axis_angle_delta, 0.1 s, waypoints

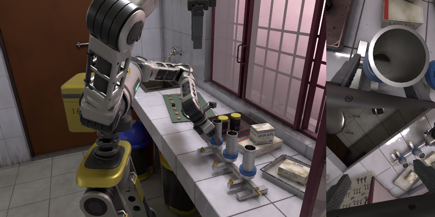R 303 -157 1396, 0 0 -100, 0 100 0, 110. L 408 173 914, 52 20 -83, 37 -93 1, 68. Base. Camera 267 -850 1506, -7 91 -40, 100 6 -4

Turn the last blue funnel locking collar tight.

right position: 0.0 -0.1 0.0
left position: 0.2 -0.3 0.0; rotation: 0.02 0.01 1.00 26.0; gripper: 6.9
base: 0.0 0.0 0.0
